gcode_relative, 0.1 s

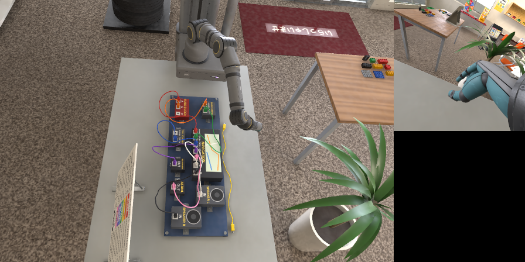R 505 290 115, -34 4 -94, 14 99 -1, 16, tips 13 19 104, 13 60 105, 5 37 62. Base. Camera 1192 -87 1184, -52 9 -85, -1 99 11

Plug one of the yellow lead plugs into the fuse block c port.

G91 G1 X-0.5 Y-0.5 Z0.4 A0.0 B0.0 C0.0 S16.7
M100 (base) -11.3 -18.5 -1.4
